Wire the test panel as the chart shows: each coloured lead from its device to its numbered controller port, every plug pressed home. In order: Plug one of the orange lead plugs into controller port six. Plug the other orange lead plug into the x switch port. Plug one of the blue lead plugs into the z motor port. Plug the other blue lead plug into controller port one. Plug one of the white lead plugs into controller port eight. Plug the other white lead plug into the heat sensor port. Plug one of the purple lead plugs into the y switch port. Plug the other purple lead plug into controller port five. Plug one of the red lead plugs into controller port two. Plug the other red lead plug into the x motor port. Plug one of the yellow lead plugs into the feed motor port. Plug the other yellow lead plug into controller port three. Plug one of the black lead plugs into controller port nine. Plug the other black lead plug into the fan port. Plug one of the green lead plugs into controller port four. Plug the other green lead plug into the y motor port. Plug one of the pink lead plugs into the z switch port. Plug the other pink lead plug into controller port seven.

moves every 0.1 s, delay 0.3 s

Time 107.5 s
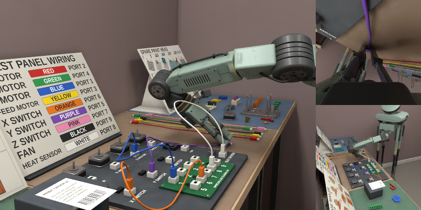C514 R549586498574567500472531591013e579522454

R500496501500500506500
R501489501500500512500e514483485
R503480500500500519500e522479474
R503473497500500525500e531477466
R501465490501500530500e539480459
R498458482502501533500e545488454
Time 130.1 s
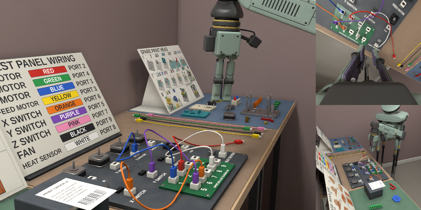C514 R539543458497600505488494599020e616516417

R524512548506471482500e492497507
R523511546505470480500e487505506
R519510541503472481500e485512504
R515509533502477483500e488512503
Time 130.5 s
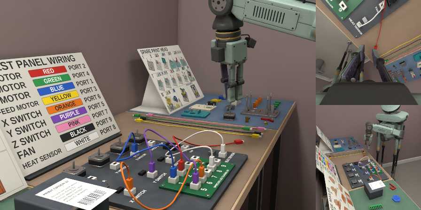C514 R551548482514598517448493585020e612514420

R512507524501482486500e489516501
R509504517501487490500e491517499
R506503511501492493500e495509500
R503502506500496496500
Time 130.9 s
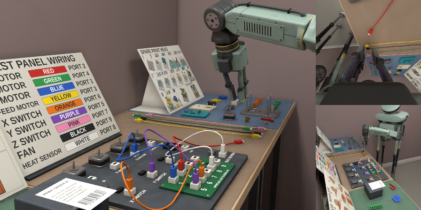C514 R559553500531590530418509557020e607516423

R501501503500498498500
hold
hold
hold
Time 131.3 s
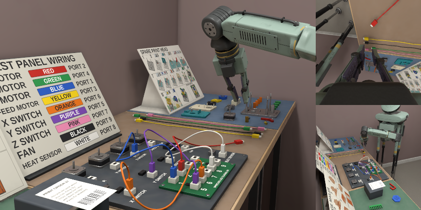C514 R562554505536586535413518546020e604520423

R498506500501504498500
R495512500501509496500
R493518499501514493500
R491524498502519491500
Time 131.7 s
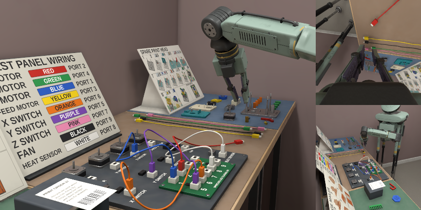C514 R562554505537586535413519546020e604520423

R489529497504522488500
R488532497505523486500e468525529
R490530498505520487500e475509529
R492524499505517489500e482489529
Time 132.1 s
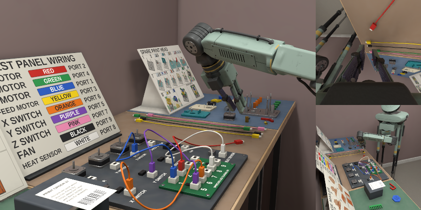C514 R559563505555579527429527566020e594528429

R494517499505512492500e488480525
R495511499504507495500e493482519
R497507499502504498500e496489512
R498504499501503499500e498492508
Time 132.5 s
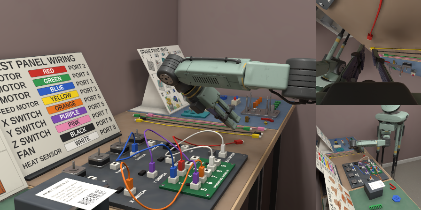C514 R554575504575565514457531585020e583533441

Re499495504
hold
hold
hold
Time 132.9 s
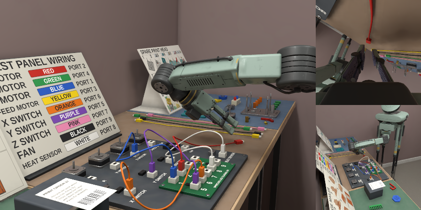C514 R553578503578561512463530588020e580527448

hold
R503503500
R506506499
R509511499499501499500
R511514499
R508514499
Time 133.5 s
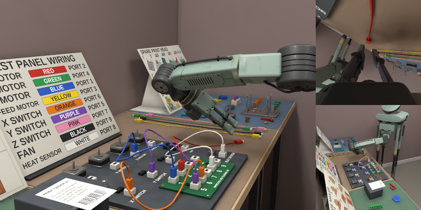C514 R554578503578561512463530588020e581527447

R504511500
R503508501
R504505502
R502502501
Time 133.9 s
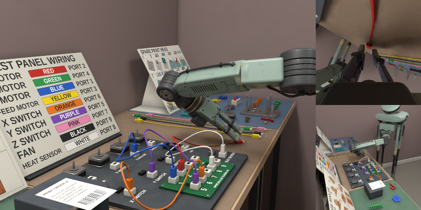C514 R558584503579561510464531588020e581529445

R500501500
R500501500500500500490
R500501500500500500490
R500501500500500500490
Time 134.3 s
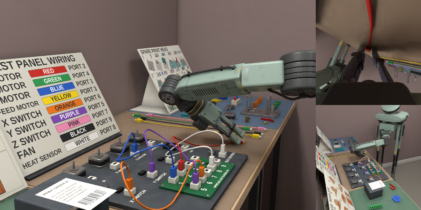C514 R559586503579561510464531588020e582530444

R499501501501500501491
hold
hold
R499502501500500500500
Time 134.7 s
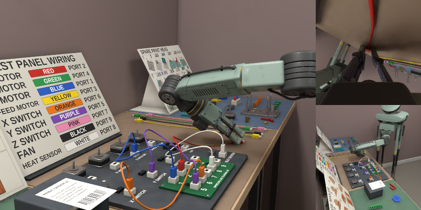C514 R559586503579561510464532588016e582530444

hold
hold
hold
R500496500500500506500e506487496
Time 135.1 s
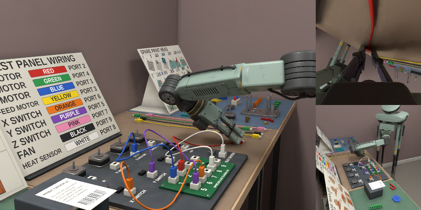C514 R559586503579561510464532588015e582530444

R501490500499500512500e513475492
R502482500498500519500e520470486
R502476500497500524500e525475479
R498468496497500529500e530482472
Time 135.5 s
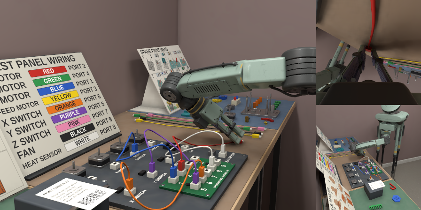C514 R559585503575565510463530588015e582528444

R493461491498499533500e533486470
R486457485498500534500e536484472
R481457480498501534500e533491475
R475454476499503534500
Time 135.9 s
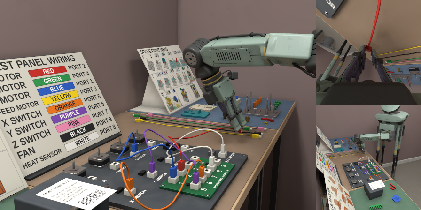C514 R559573502543590506453517587015e593517435

R470453473499505533500e529501478
R465459469499507526500e516512483
R458467464499508521500
R452481461498509517500
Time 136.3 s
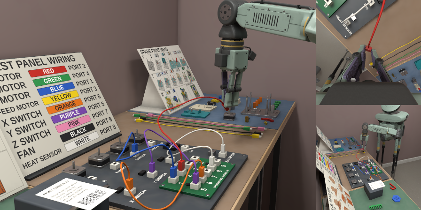C514 R549553493493600504453493588015e609512423

R450492459498509515500e504517490
R448499457497510514500e501518492
R447502457496511513500e498519494
R447503458495510512500e494519497
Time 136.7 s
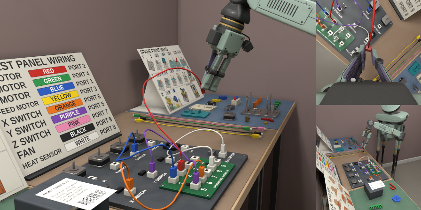C514 R531540477463593506469482593015e614518417

R447504458495510511500e491517500
R446504458495510510500e486515504
R447504458495509509500e482513508
R447504459494508508500e478509513
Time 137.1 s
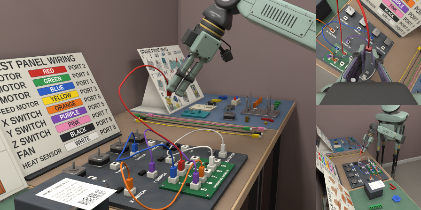C514 R508539458447585508487483598015e613525415

R448506461494507506500e471506520
R449513462495506504500e469505525
R452523464495505503500
R466541475495505502500
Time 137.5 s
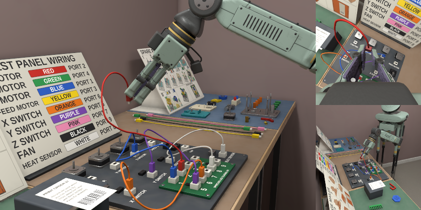C514 R485540440439578510502490599015e605530419

R482556488495504501500
R492558496496503501500
R497550501e505527491
R500537502e505518493
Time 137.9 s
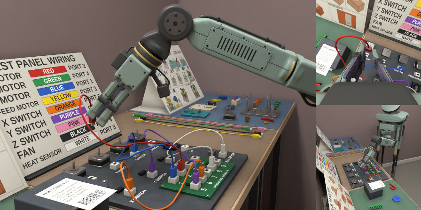C514 R468552427437577509511497599015e592534429

R500525501e504511496
R500516501500501499500e502506499
R500509500e499505501
R500504500e500504501
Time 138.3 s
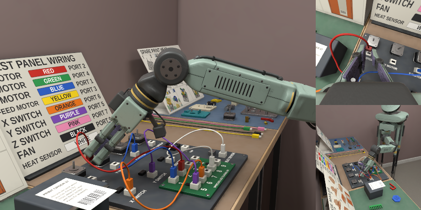C514 R467571426436576509513499599015e594546426

Re501500500
hold
hold
hold
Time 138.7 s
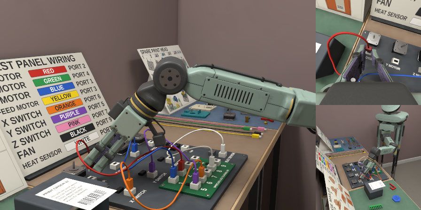C514 R467574426437577509514499599015e594548426

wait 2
R500504501
R500508501
R500509500500501501500
R501507500
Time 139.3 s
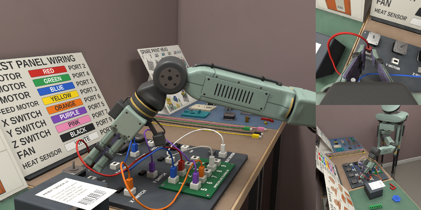C514 R467574426437577509514499599015e594547425

R500506500
R500505500
R500505500
R500506500
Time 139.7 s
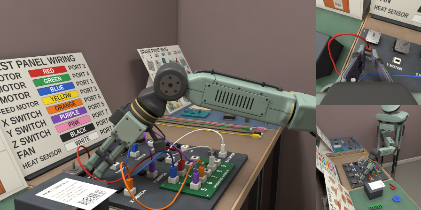C514 R467578427436576510515500599015e595550425

R500508500
R499510501
R498512501
R498514501
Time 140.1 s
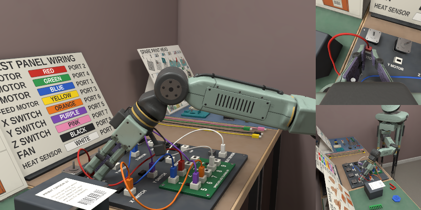C514 R467579427436576510515500599015e595551424

R498515501
R498513501
hold
hold
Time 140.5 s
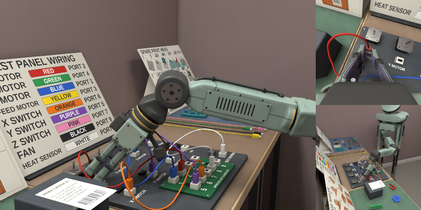C514 R467581427435575510515500599015e595553424

R499510501
R499506501
R500504500
R500502500
hold
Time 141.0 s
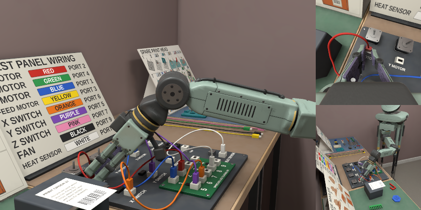C514 R467581427435575510515500599015e595553424

hold
hold
R500502500500500499510
R500502500500500499508
hold
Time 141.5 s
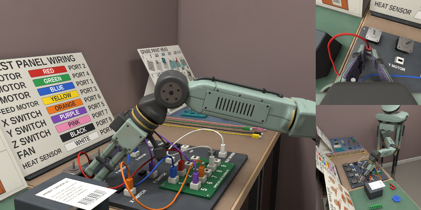C514 R467581427435576510515500599015e595552424

R500500501
R503495500500500498500
R509488499499500496500
R516478498499500494500
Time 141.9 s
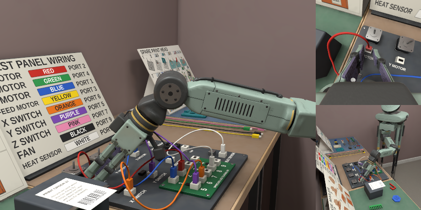C514 R467581426436576510515500599023e595552425

R523469496499500492500e506475496
R526459496498501493497e507469495
R526449496498502495500e509468496
R520443500497504497500e504467502
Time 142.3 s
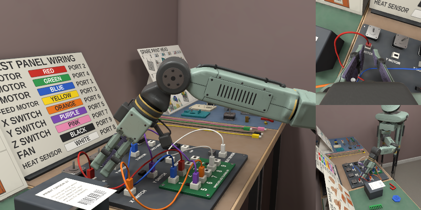C514 R472574426442581509514500599023e595548424

R513440506495508499500e498466509
R507452522493513500500e496473511
R505473544491516501500e499485506
R504493558489520501500e498495504
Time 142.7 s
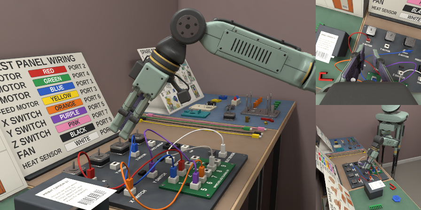C514 R482552425447584508519503598020e599535423

R503503562487524501500e496500505
R502507562486527502500e492502507
R502507560486529502500e489501510
R503507557486530502500e488501512
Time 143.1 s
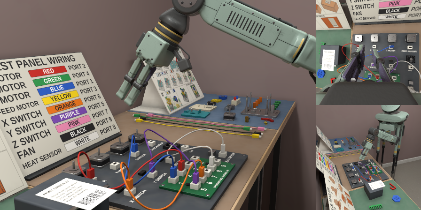C514 R484542445448585509545518587021e598527426

R503506554486531502500e489500513
R502505550486531503500
R502505549487531504500
R502505548487531504500
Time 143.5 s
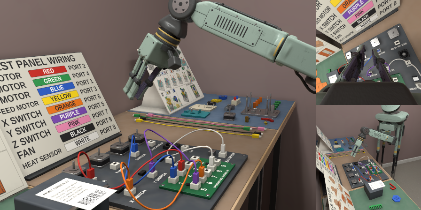C514 R485545472450586513576537553020e593527430

R502505548487532504500e488499517
R502505546487531505500
R502505545488531506500
R502505545488531507500
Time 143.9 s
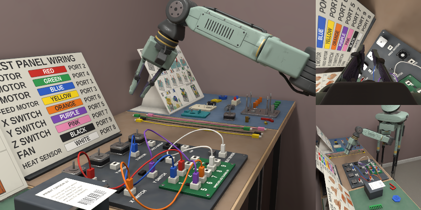C514 R486547493453586518588548503020e587528437

R502505547488532507500e488501520
R503505547488531508500e488500521
R502505547489531508500e488501523
R502506549489531509500
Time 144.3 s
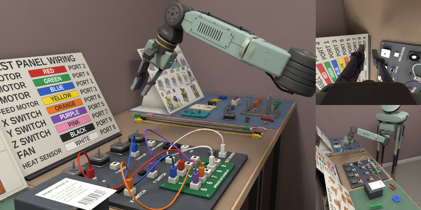C514 R487549514455586524573551454020e582529445

R502506551489531510500
R502511552489531511500
R500519551489530511500e489510527
R499529544492527515500e493516512
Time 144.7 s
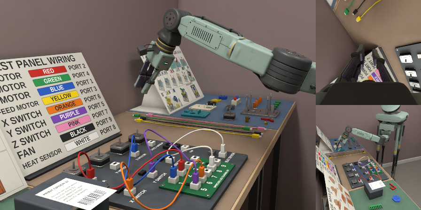C514 R488552535457585530535547419020e576529455

R497537533497523521500e498529491
R498533520501517519500e501529483
R500515508
R501502501501501503500
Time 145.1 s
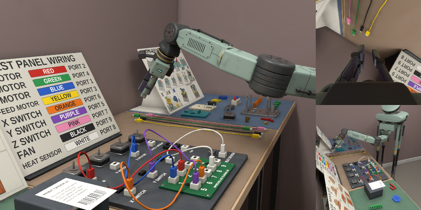C514 R488562556454580537488536407021e572534466

hold
hold
Re501493499
Re502483499
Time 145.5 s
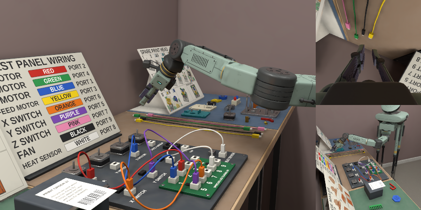C514 R488568560448573543474534410020e572541461

Re504476498
Re505474499
Re505475501
hold
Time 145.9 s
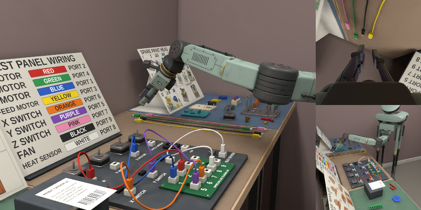C514 R488568560447573543474534410020e572538461

hold
hold
R499512501502504508500e503507488
R498522503504507517500e505514479
